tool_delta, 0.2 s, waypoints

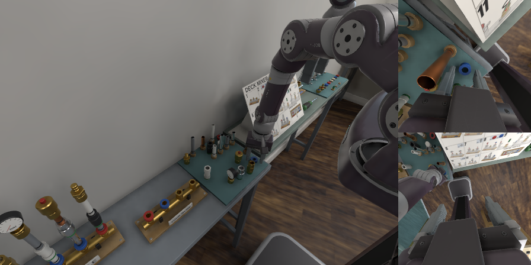R 374 294 638, 0 100 0, 72 0 69, 94. L 236 643 587, 0 100 0, 96 0 -28, 45. Base. Camera 677, 1 65 76, 100 -1 0

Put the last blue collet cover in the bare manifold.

R500500500 L501499510500500500500 B500500500
